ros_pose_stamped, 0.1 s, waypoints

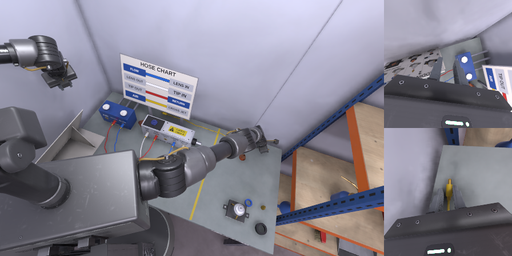R 298 -921 20, 1 -58 -82, -98 14 -11, 23. L 615 137 399, 36 22 -91, 48 -88 -2, 27. Base. Camera -106 -240 1063, 51 -19 -84, -22 -97 9
right_pose: {position: {x: 0.2976, y: -0.9214, z: 0.0197}, orientation: {x: 0.613, y: -0.729, z: 0.235, w: 0.193}}
right_gripper: {position: 0.0228}
left_pose: {position: {x: 0.6151, y: 0.1367, z: 0.3993}, orientation: {x: -0.947, y: -0.240, z: -0.205, w: 0.064}}
left_gripper: {position: 0.0266}
base: {forward: 0.0000, left: 0.0000, turn_left: 0.000}

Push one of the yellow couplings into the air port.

right_pose: {position: {x: 0.2981, y: -0.9218, z: 0.0157}, orientation: {x: 0.635, y: -0.711, z: 0.224, w: 0.202}}
left_pose: {position: {x: 0.6147, y: 0.1368, z: 0.3996}, orientation: {x: -0.947, y: -0.240, z: -0.205, w: 0.064}}
base: {forward: -0.0007, left: 0.0000, turn_left: -0.001}
